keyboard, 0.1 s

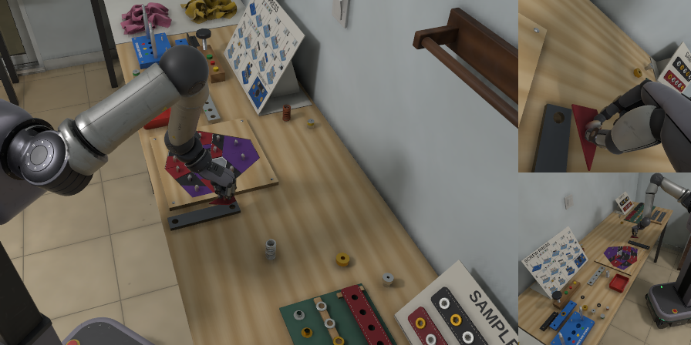R -97 933 915, 0 100 0, 97 0 -25, 2, tips 12 29 105, 13 50 106, 6 37 57, -8 35 51. Base. Camera 1002, -1 68 73, 100 1 0

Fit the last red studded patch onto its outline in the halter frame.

> a2 w18 q7 x2
